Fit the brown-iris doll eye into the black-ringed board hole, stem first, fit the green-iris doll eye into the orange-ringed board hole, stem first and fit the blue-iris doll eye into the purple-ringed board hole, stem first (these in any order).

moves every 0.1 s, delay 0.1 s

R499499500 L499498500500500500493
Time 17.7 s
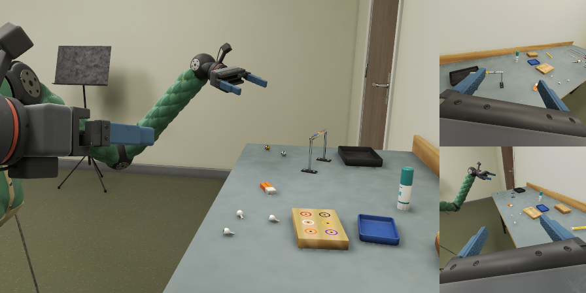C514 R468531367551524582586486451110e367614289 L528534548570525433429512430110e404606621

L498499496500499500500
L497501491500498501490
L495505481500496502500
L493508470500493503492
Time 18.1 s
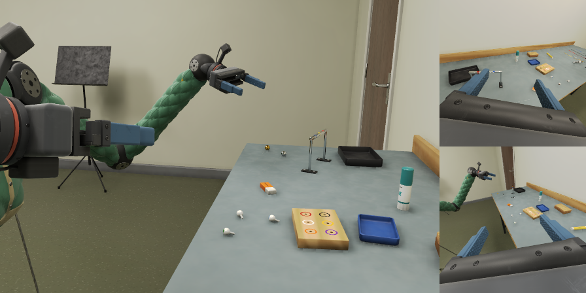C514 R468531367551524582586486451110e367614288 L527535546571526435431511429096e404605621

L491510461500491504500e511503493
L489512454501490505493e518506488
R499499499 L489514450501489505500e525510481
L489515449500489506493
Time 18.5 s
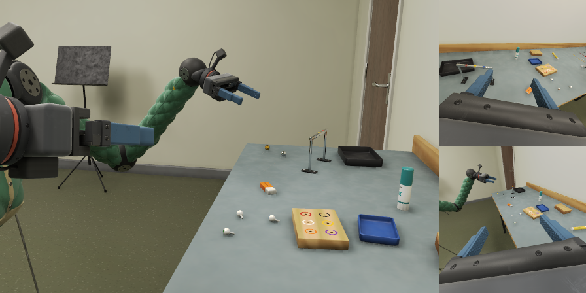C514 R468531367551524582586486451110e367613288 L524541528578531445441507420081e408607619

L488515450500489506500
L488514451500489505493
L488514450500489506500
L489514450500489506493
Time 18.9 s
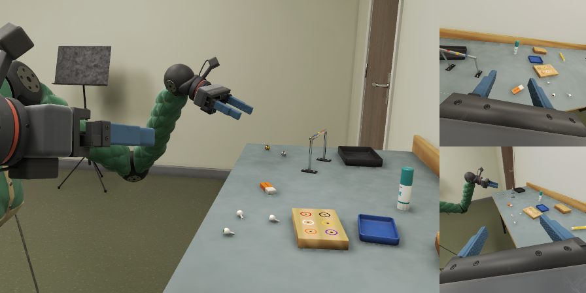C514 R468531367551524582586486451110e367613288 L519548506583537459455503411067e422613606

L489514450501489506500
L488515450501489506493
L488514451500489506500
L489514451500489506493e539493459
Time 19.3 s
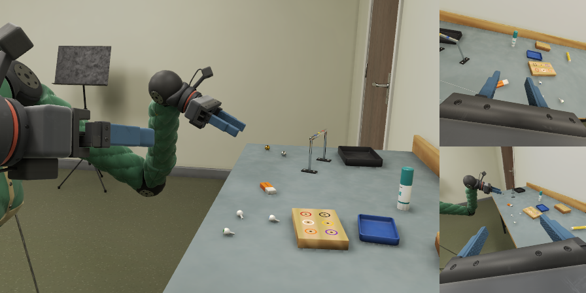C514 R468531367551524582586486451110e367613288 L514555483585545474471500404053e439619585

L490513454500490505500e542470481
L491512460500491505500e544455494
L491512463500492505493e542452492
L490512460500491505500e543454479
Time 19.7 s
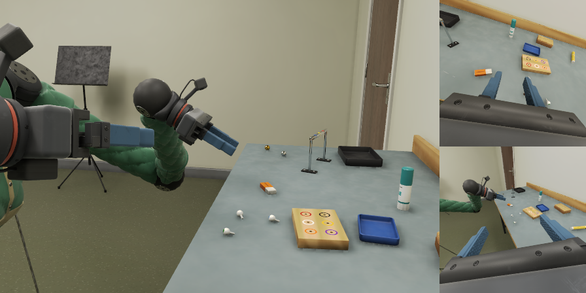C514 R468531367551524582586486451110e367613288 L510561464585551487486499401039e457609573

L490513456500490506495e540464463
L491511463500492505500e529479462
L493507475500495504500e519485473
L494505480500496504500e520473484
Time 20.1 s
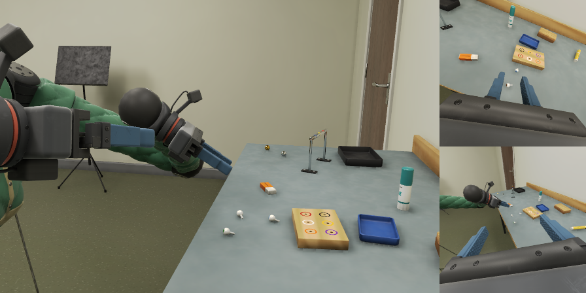C514 R469531367551524582586486451110e367613288 L507566447582557499500499400034e474593560

L495503481500496503500e525451491
L495506480500496503500e526440492
L493511476500494504500e526436482
L492515471500492505500e525437471
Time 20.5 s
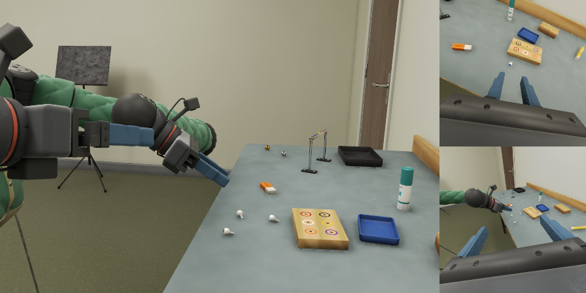C514 R468531367551524582586486451110e367613288 L505570438580560505506499400034e484574554

L493518472500492505500e519451466
L494520478500493504500e512469469
L495517487499495503500e507481480
L496511493499496503500e504489486
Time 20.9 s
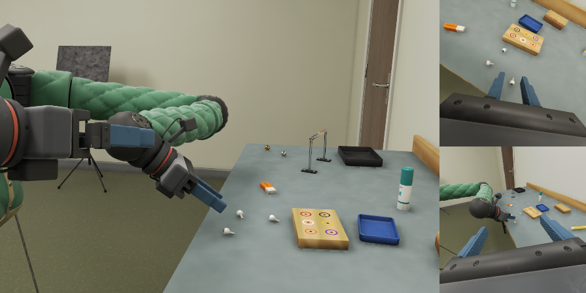C514 R469531367551524582586486451110e367613288 L502578426576564514518500402034e492552541

L497505497e502494492
L498501499e502490498
L499500501e501488498
Le501488498
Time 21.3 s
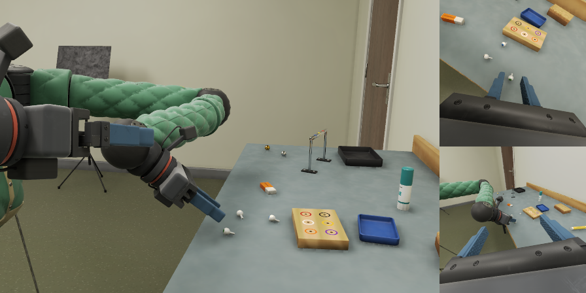C514 R468531367551524582586486451110e367613288 L502581425574566516521500402034e494546538

L499499501
hold
hold
hold
hold
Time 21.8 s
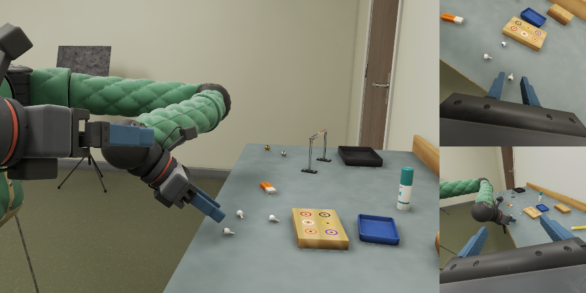C514 R468531367551524582586486451110e367613288 L502581425574566516521500402034e494543538

hold
L499497502
hold
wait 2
L500501501500501500496e500494499
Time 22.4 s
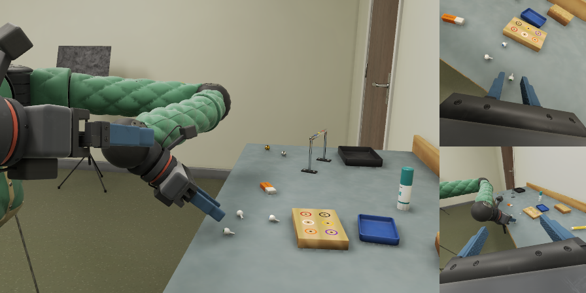C514 R468531367551524582586486451110e367613288 L502581425574566516521500402034e494543538

L502505502500503500492e500486502
L505509503500506500500e499481507
Re502502500 L507514503500508500500e499479511
L507512502499507500500e499475509
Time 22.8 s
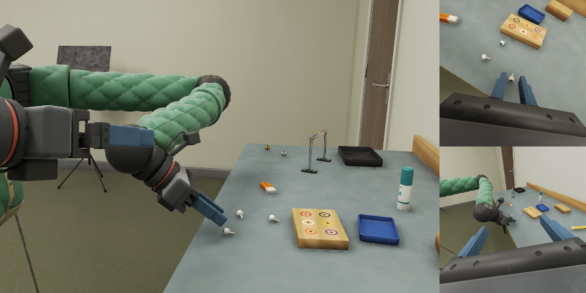C514 R468531367551524582586486451110e366613289 L504584426575566511514501401026e494537540

L506513502499506501497e499479507
Re502500501 L505507502500504500500e499488504
L502506502500502500500e500499502
Re504503500 L500504501e500506500
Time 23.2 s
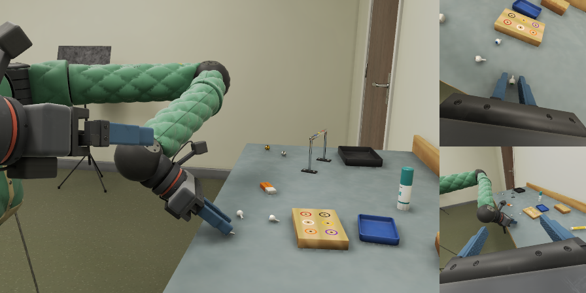C514 R468531367551524582586486451110e366613289 L506590426575565505507500400023e493528543

L500499501
hold
hold
L498498501500500500486
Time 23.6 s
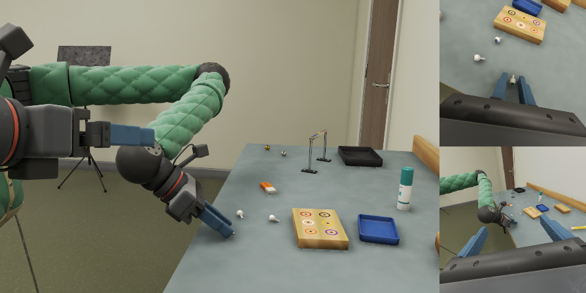C514 R469531367551524582586486451110e367613288 L507590426575566505507500400023e493529544

hold
hold
L500499501
hold
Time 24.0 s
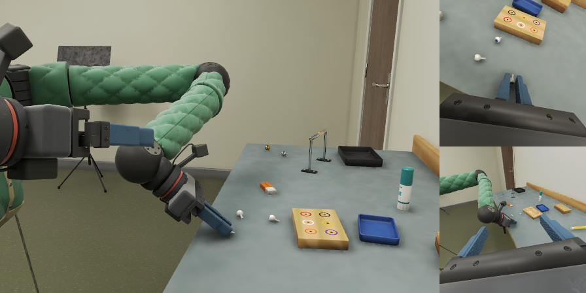C514 R468531367551524582586486451110e367613288 L506590426575566505507500400012e493529544

L499499501500500500496
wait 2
L499494501500501502500
L499488501500501504500
L501482501500501508500
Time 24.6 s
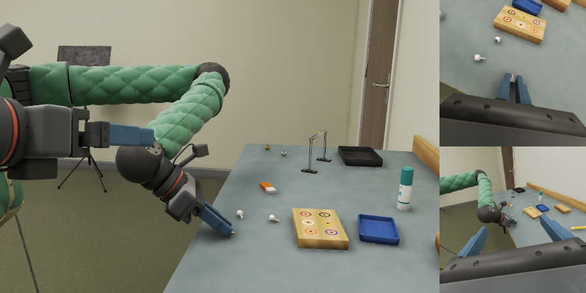C514 R468531367551524582586486451110e367613288 L506590426574567505506501400012e493528544

L504478500500502512500
L509478499500503515500
L514481498501503517500
L520488497501503519500e499497502
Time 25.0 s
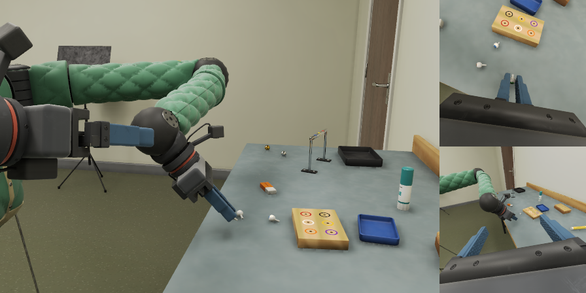C514 R468531367551524582586486451110e367613288 L509582426562578503503502400012e492525548

L524493496501503519500
L526496497500503519500
L526496497500504519500
L526498497501504519500
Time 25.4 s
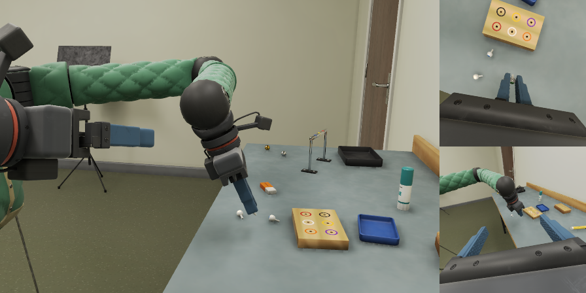C514 R468531367551524582586486451110e367614288 L519578424537593503498504400012e492524549

L527497496501503519500
L526497496501503518500
L526497496500503518500
L525497496500503518500
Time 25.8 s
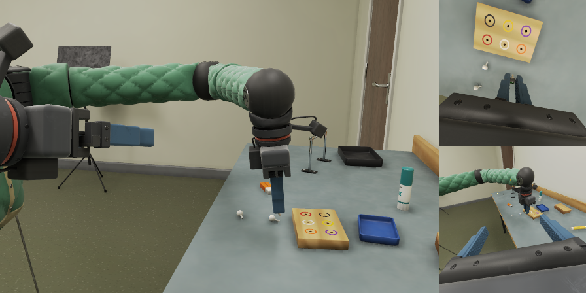C514 R468531367551524582586486451110e367614288 L531578422509600503491504400012e493528543

L526497497501503519500
L523500498501503518500
L518503498501503517500
L512506499501503515500e503503467
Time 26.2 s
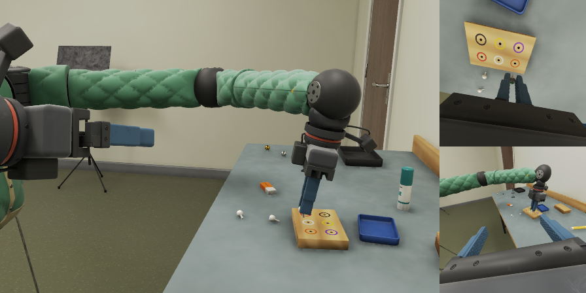C514 R468531367551524582586486451110e367614288 L542578420480598504486502401012e495531531

Re499500503 L506508499501503512500e502495471
L502506500500502508500e501494478
L499505501500501504500e501498484
L499501502500500502500
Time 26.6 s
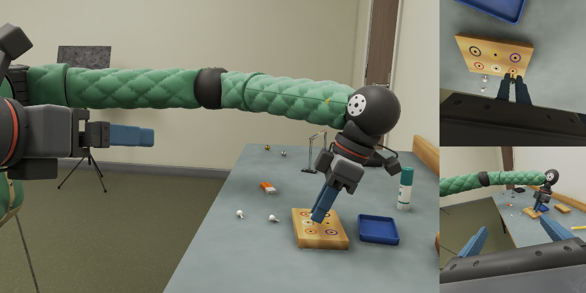C514 R468531367551524582586486451110e367613288 L546581419462592507482500402012e496530522

hold
hold
L499498501
hold
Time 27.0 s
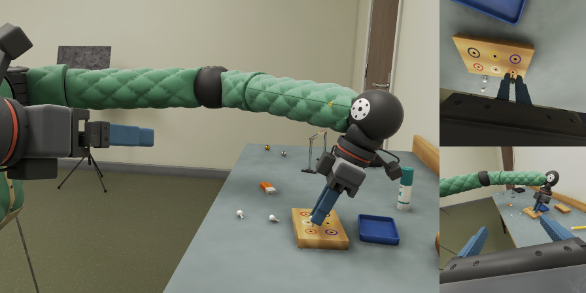C514 R468531367551524582586486451110e367613288 L546582419461592507482499402012e496529521

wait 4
L499499501
L499501501
L499503502
L499504502
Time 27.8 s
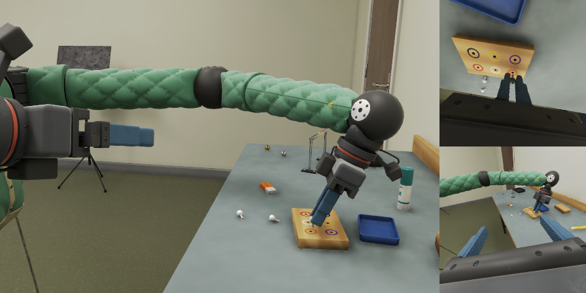C514 R468531367551524582586486451110e367614288 L546583419461592507482499402012e496529521

L498502501
L497500501
L498500501
L498500501
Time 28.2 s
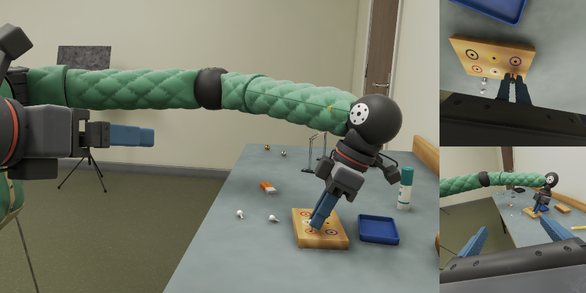C514 R468531367551524582586486451110e367614288 L546584420461592507482500402012e496530521

L498500501
L498501501
L498502501
L499503501
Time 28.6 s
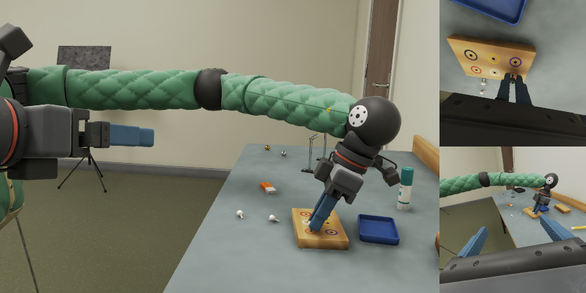C514 R468531367551524582586486451110e367614288 L545585419461592507482499402012e496531521

L499502501
hold
hold
L499498502500500500511
hold
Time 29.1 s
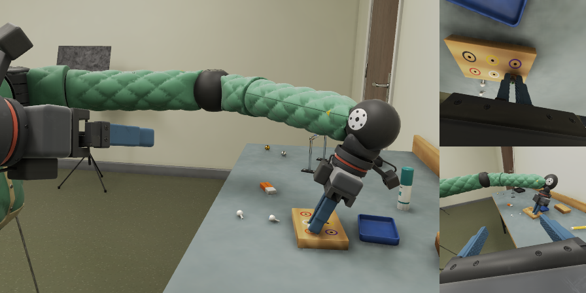C514 R468531367551524582586486451110e367614288 L545586419461592507482499402012e496532521

L499499501
L499499500
hold
hold
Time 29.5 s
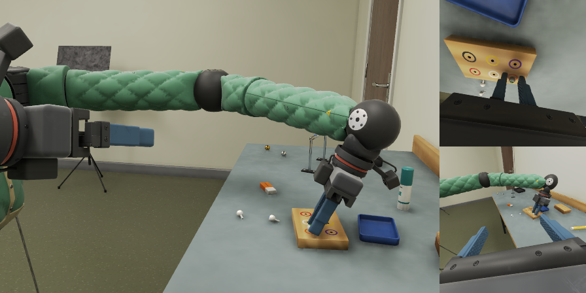C514 R468531367551524582586486451110e367614288 L545586419461592507482500402023e496532521

hold
L499495501500500499503
L499490501499500497505
L498484502498500494500
L498481504498501492500
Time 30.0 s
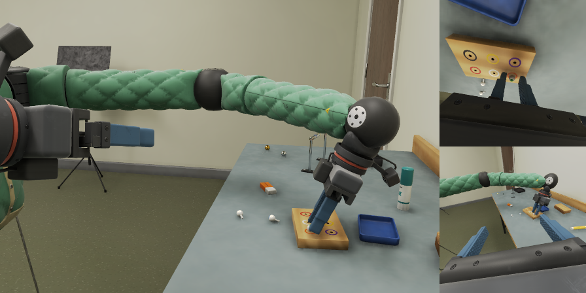C514 R468531367551524582586486451110e367614288 L545585419462592506482499402028e496530522

L496481505498501489500
L493484508497501487500
L491490510496501485500
L491496513495501483503
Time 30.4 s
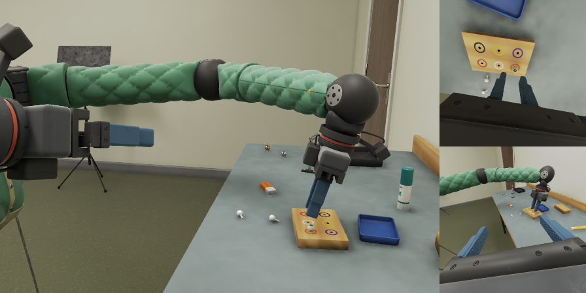C514 R468531367551524582586486451110e367614288 L544578421477597504480499402028e495524531

L490498513495502483500
L489498513496502483500
L488498513496501483500
L489499513496501483500
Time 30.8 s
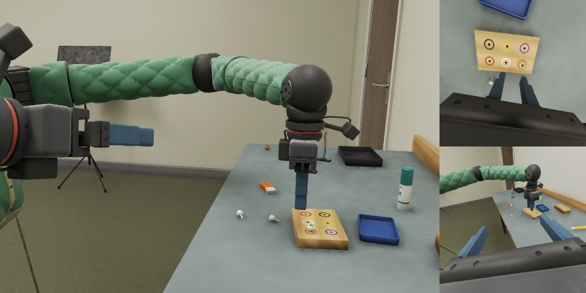C514 R468531367551524582586486451110e367614288 L540577426503600497477498403031e492521546

L489499513496502483500
L489498513495502483500
L489498514495501483503
L489499514496501484500
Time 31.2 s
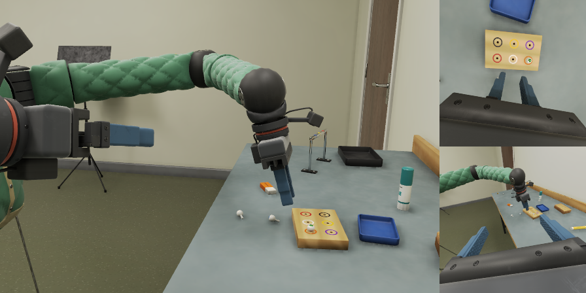C514 R468531367551524582586486451110e367614288 L535577432529595490474498403031e488520560

L489499513496502483500e492503520
L489500513496502483500e492504519
L489503513496501483500e492507521
L489505513495501483500
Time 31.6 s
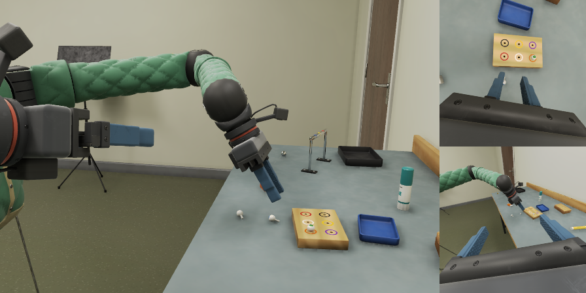C514 R468531367551524582586486451110e367614288 L531577437552584484472499404034e484520571

L490506511496502484500
L492505509497501487500
L494504506498501491500
L496502504498501495500
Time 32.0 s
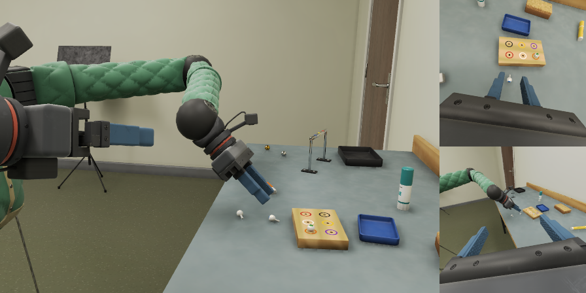C514 R468531367551524582586486451110e367614288 L527580442569569478470500405034e481525578

L498500503499500497500
L499500502
hold
hold
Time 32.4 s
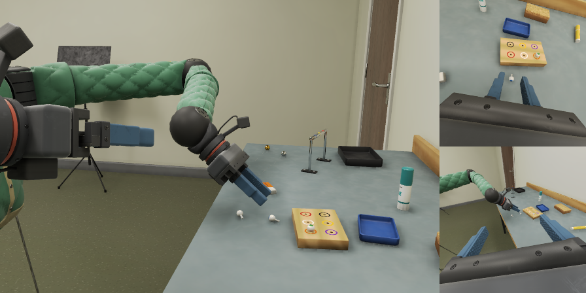C514 R468531367551524582586486451110e367614288 L526581443573565477469500405034e480527580

hold
L500501501500500500495
L502504500500500500492
L504510499e503506495
L506514498500499500500e505507491
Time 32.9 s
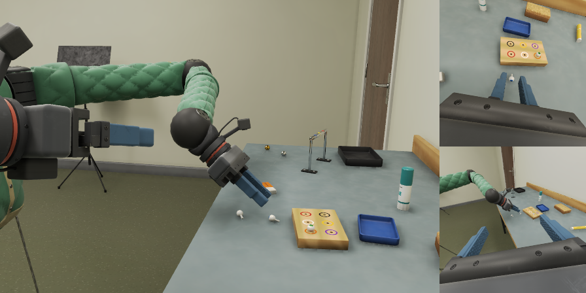C514 R468531367551524582586486451110e367614288 L527582443573565477469500405026e480528580

Re501500502 L507514498
L506512498499499499497
L503510500
L502503501
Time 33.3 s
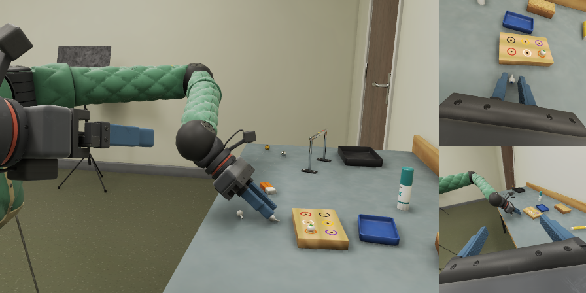C514 R468531367551524582586486451110e367614288 L530589441573565477471500404023e481532578

L500502501
L500501501
hold
hold
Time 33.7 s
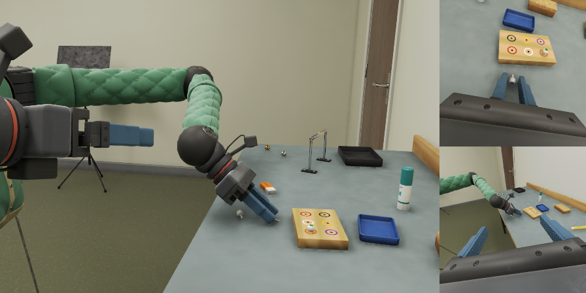C514 R468531367551524582586486451110e367614288 L530590441573564477471500404023e481533577

L499498501500500500486
hold
hold
hold
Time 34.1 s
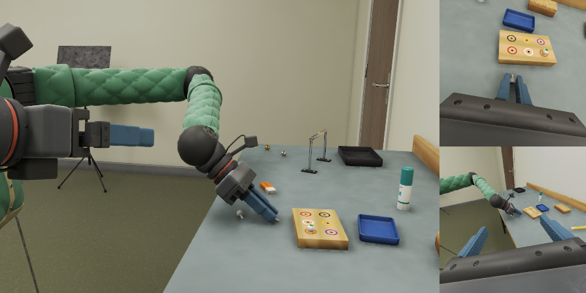C514 R468531367551524582586486451110e367614288 L531590441573564477471500404013e481533577

hold
L499499501500500500496
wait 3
L499494501501500502500
Re502500500 L499489501502501504500e502488496
L500482500503502506500e502480495
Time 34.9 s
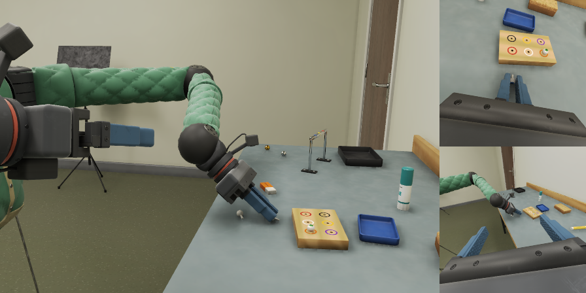C514 R468531367551524582586486451110e367614288 L531589441572566478470500404012e481532577

L501479499505503509500
L503478496506505512500
L506482493507505515500
L510487490508505515500
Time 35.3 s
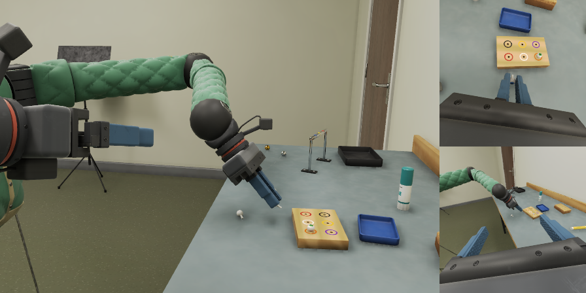C514 R468531367551524582586486451110e367614288 L532581440560578480465503406012e482522575

L513492488508506515500
L514496487507505515500
L514497488507505515500
L515496487508506515500e512495463
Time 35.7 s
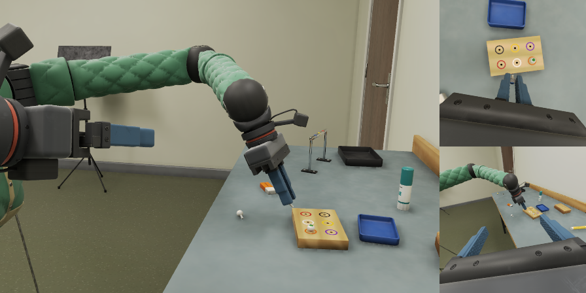C514 R468531367551524582586486451110e367613288 L538579434539591486457505410012e486516565

L515496487508506515500
L514496486508505515500
L514497487508505514500
L514498487508505514500
